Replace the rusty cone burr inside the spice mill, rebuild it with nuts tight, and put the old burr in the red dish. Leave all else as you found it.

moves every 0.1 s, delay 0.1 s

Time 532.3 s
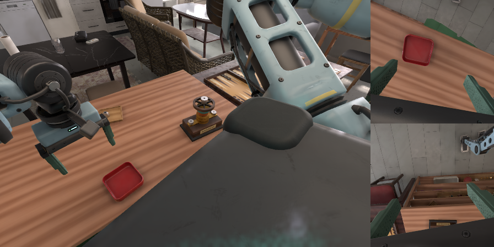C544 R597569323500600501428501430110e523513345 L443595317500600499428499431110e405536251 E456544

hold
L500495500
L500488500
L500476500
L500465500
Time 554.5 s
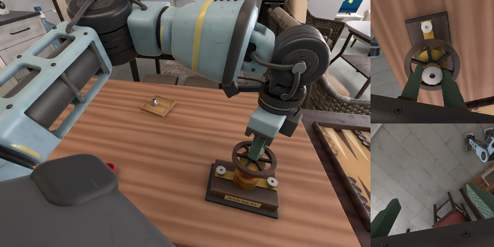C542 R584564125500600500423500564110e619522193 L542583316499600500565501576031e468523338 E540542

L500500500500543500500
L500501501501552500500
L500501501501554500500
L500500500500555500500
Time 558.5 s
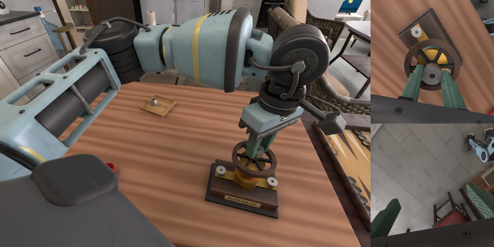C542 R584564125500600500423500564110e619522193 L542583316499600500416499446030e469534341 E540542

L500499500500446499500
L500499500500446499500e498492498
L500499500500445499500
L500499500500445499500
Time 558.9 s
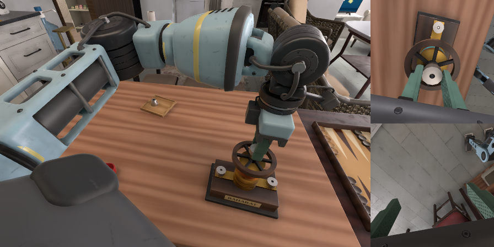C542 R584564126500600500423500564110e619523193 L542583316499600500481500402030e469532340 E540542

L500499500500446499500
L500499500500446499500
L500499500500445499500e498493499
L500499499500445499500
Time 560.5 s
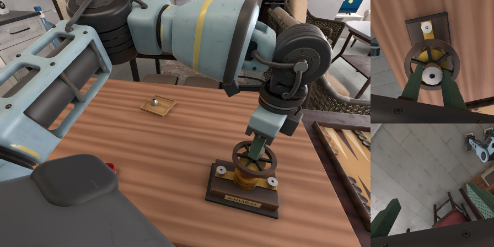C542 R584564125500600500423501564110e619522193 L542583316499600500564501577030e468523338 E540542

L500499499500524499510
L500499499500546499507
L500500500500554499500e499506502
L500501501500555500500
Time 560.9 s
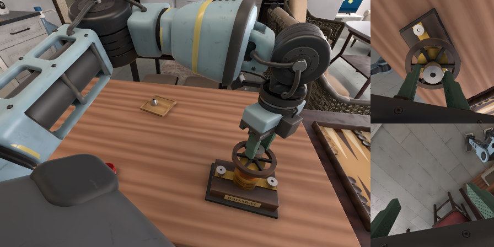C542 R584564125500600500423500564110e619522193 L542582316500600500590500543037e468524339 E540542

L500500501501555500500
L500500500501554500500
L500500500501554500500
L500500500500554500500e501505501
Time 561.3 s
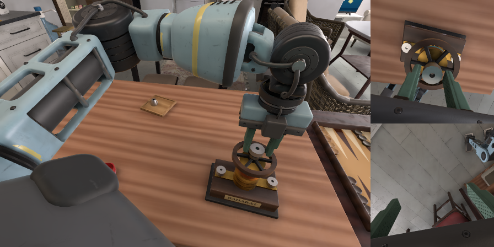C542 R584564125500600500423500564110e619522193 L542582316500600500593500463037e468527339 E540542

L500500500500554500500
L500500500500554500500
L500501500501555500500
L500500500501555500500
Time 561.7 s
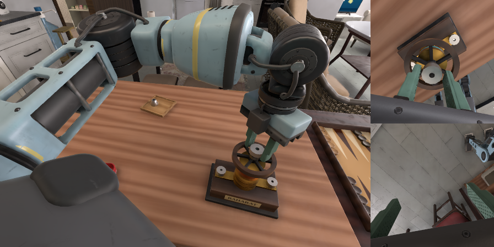C542 R584564126500600500423500564110e619522193 L542583316500600500537500407037e468531340 E540542

L500500500500554500500e501503500
L500500500500554500500
L500500501501554500500
L500500500501555500500
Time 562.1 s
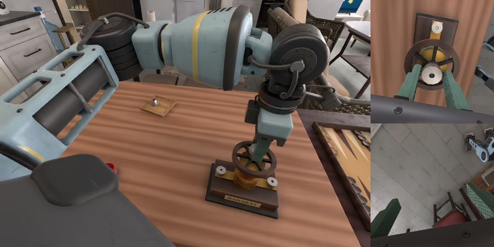C542 R584564126500600500423500564110e619522193 L542583316500600500458500409037e469533341 E540542

L500500500500555500500
L500500500500554501500e502504500
L500500500501554500500
L500500500501554500500
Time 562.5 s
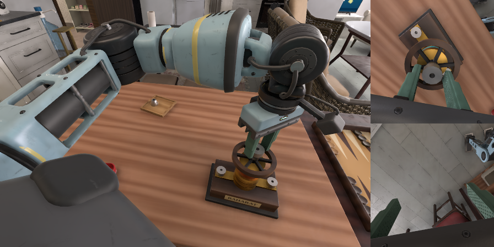C542 R584564126500600500423500564110e619522193 L542582316500600500405500468037e469535341 E540542

L500501500500554500500e501502500
L500500500500555500500
L500500500501555500500
L500500500501554500500
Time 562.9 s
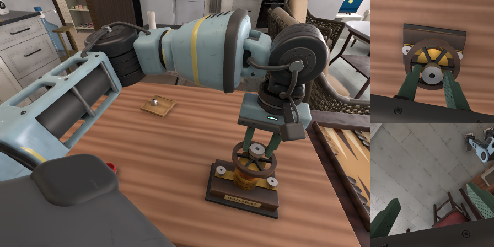C542 R584564126500600500423500564110e619522193 L542582316500600500412500547037e469536341 E540542

L500500500501554501500
L500500500501555501500
L500500500500555500500e500500500
L500500500500547500463
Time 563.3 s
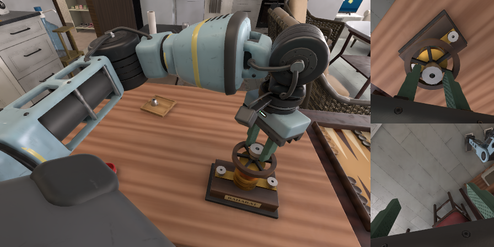C542 R584564125500600500423500564110e619522193 L542583316500600500474500597037e470539341 E540542

L500500500500509500500
L500500500500468500500
L500500500500449500500
L500500500499446500500
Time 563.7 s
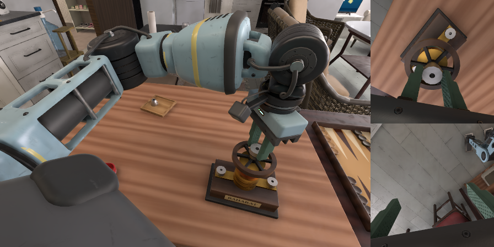C542 R584564126500600500423500564110e619522193 L542582316500600500470500595031e469538341 E540542

L500500500499446500500
L500500500499445500500e498495500
L500500500499445499500
L500500500499445499500
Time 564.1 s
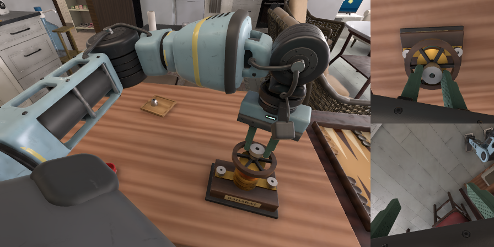C542 R584564126500600500423500564110e619523193 L542583316500600500410500543031e469537341 E540542

L500500500499446499500e498495500
L500500500499446499500
L500500500500445499500
L500500500500445499500
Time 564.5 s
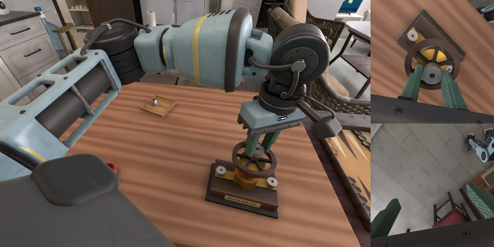C542 R584564126500600500423500564110e619522193 L542582316499600500407499464031e469535341 E540542

L500500500500446499500e498494500
L500500500500446499500
L500500500500445499500
L500500500500445499500
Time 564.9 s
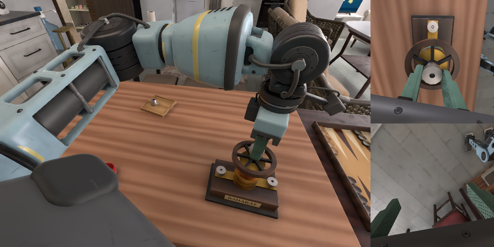C542 R584564125500600500423500564110e619522193 L542582316500600500462500408031e469533340 E540542

L500500500500446500500e499494499
L500500500500446500500
L500500500500446500500
L500500500499445500500e498492499
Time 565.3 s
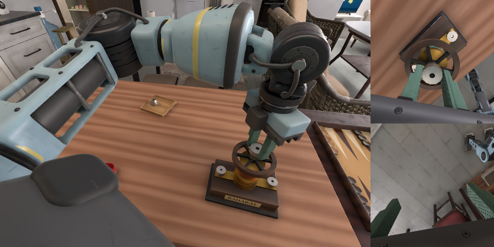C542 R584564125500600500423500564110e619522193 L542582316500600500541500409031e469531340 E540542

L500500500499445499500
L500500499500446499500
L500500499499446499500
L500500499499446499500
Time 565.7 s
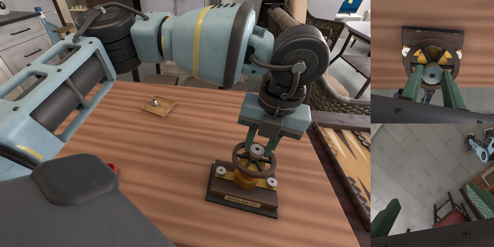C542 R584565126500600500423500564110e619523194 L542583316499600500594501467031e468528340 E540542

L500500499499445499500e498491498
L500500499499445499500
L500500499500446499500
L500500499500450499500
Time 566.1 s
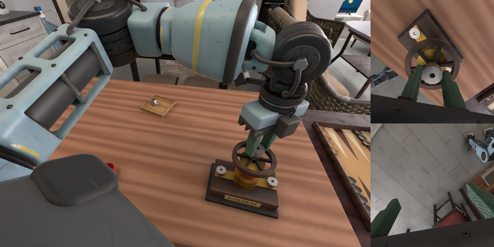C542 R584564125500600500423500564110e619522193 L542582316499600500589501546031e468524339 E540542

L500500499500468499500
L500500499500488499500
hold
hold
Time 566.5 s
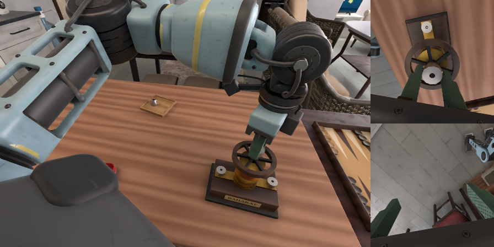C542 R584564125500600500423500564110e619522193 L542582316499600500564500577031e468523338 E540542

L500500499500522499510
L500500499500544499506
L500500500501553500500e499505502
L501500501501553500500
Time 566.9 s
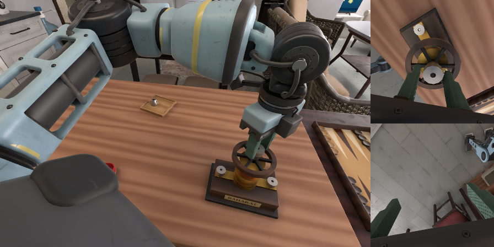C542 R584564125500600500423500564110e619522193 L542582316500600500590500544037e468525339 E540542

L501500500500552500500
L500501500500552500500
L500499501501552500500
L499500500501552500500
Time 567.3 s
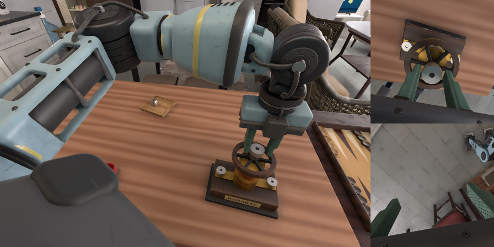C542 R584565126500600500423500564110e619523194 L542583316500600500595500468037e468528340 E540542

L500500500500552500500e499504501
L500500500500552500500
L500500500501553500500
L500499500501553500500
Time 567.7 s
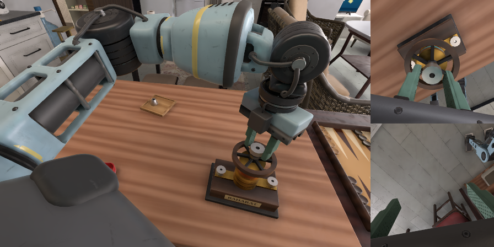C542 R584564125500600500423501564110e619522193 L542581316500600500545500411037e468529340 E540542

L500501500500552501500
L500500500500552500500e499503501
L500500500500552500500
L500500500501552500500
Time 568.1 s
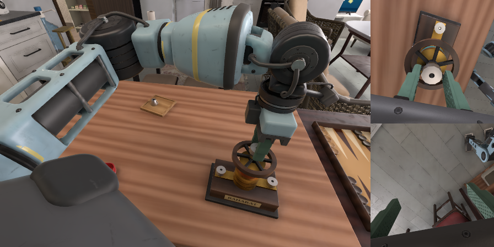C542 R584564125500600500423500564110e619523193 L542582316500600500468500405037e469532340 E540542

L500501500501552500500
L500500500500552500500
L500500500500552501500e501502500
L500500501501553501500
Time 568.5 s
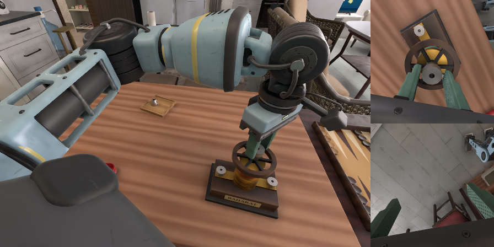C542 R584564126500600500423500564110e619522193 L542582316500600500411500455037e469535341 E540542

L500500500501553500500
L500500500500552500500
L500500500500552500500
L500500500500545500463
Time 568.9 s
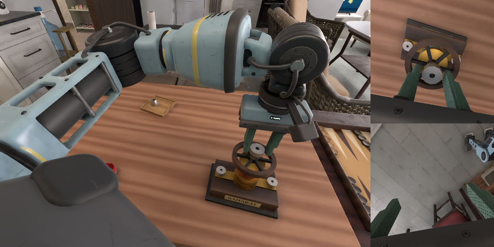C542 R584564126500600500423500564110e619522193 L542582316500600500405500531037e469537341 E540542

L500500500500508500500e499497500
L500500500500468500500
L500500500500449500500
L500500500499446500500
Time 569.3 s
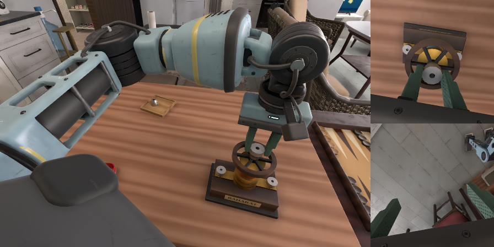C542 R584564125500600500423500564110e619522193 L542582316500600500403500526031e469536341 E540542

L500500500499446500500
L500499500500446500500e500493499
L500499500500446500500
L500499500499446500500
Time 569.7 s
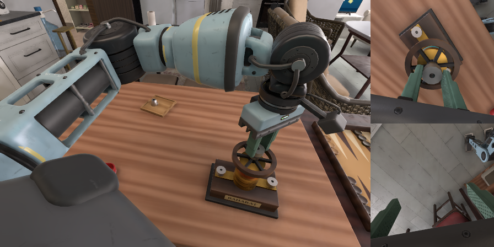C542 R584564126500600500423500564110e619523193 L542582316500600500415500448031e469535341 E540542

L500499500499445499500
L500499500500445499500e498494500
L500499500500446500500
L500499500499446500500e498493499
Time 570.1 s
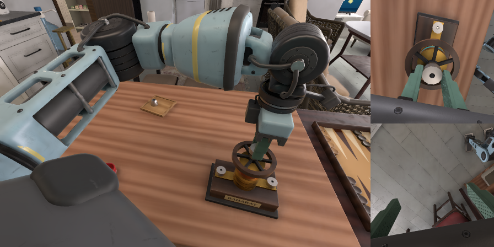C542 R584564126500600500423500564110e619523193 L542582316500600500479500402031e469533341 E540542

L500499500499446500500
L500499500499446500500
L500498500499446500500
L500498499499446500500e499490498
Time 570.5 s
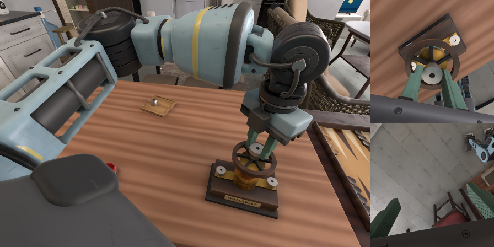C542 R584564126500600500423500564110e619522193 L542582316500600500556500417031e468530340 E540542

L500498499499445499500
L500498499499445499500
L500498499499446499500
L500498499499450499500
